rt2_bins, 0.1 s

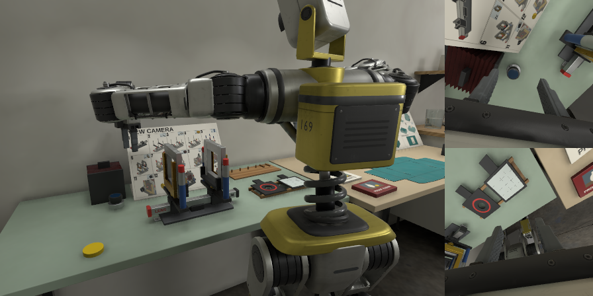R 485 -220 261, -34 7 -94, -20 -98 0, 54. L 461 499 222, 0 0 -100, -87 -50 0, 66. Base. Camera -525 355 450, 95 -20 -24, -21 -98 -1

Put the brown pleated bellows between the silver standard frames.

0 128 128 128 128 128 128 130 136 141 129 127 121 155 102 128 128 128
